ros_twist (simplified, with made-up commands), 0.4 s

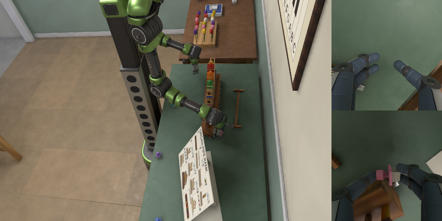R 425 -313 66, -1 -5 -100, -44 -90 5, 35, tips 0 -25 145, 12 25 146, -12 27 147. L 214 245 62, 0 0 -100, -35 94 0, 25, tips 0 22 145, 12 -21 147, -12 -21 147. Base. Camera 463 -1308 1481, -21 62 -76, 98 16 -14

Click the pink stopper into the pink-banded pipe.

right_twist: {linear: {x: -0.091, y: -0.047, z: 0.220}, angular: {x: -0.62, y: 0.18, z: -0.17}}
right_gripper: {position: 0.019}
right_thumb: {thumb_x: 0.000, thumb_y: 0.007, thumb_z: -0.001}
right_index: {index_x: 0.000, index_y: -0.007, index_z: -0.002}
right_middle: {middle_x: 0.000, middle_y: -0.007, middle_z: -0.001}
left_twist: {linear: {x: 0.000, y: 0.000, z: 0.000}, angular: {x: 0.00, y: 0.00, z: 0.00}}
left_gripper: {position: 0.026}
left_thumb: {thumb_x: 0.000, thumb_y: 0.000, thumb_z: 0.000}
left_index: {index_x: 0.000, index_y: 0.000, index_z: 0.000}
left_middle: {middle_x: 0.000, middle_y: 0.000, middle_z: 0.000}
cmd_vel: {linear: {x: 0.000, y: 0.000}, angular: {z: 0.000}}
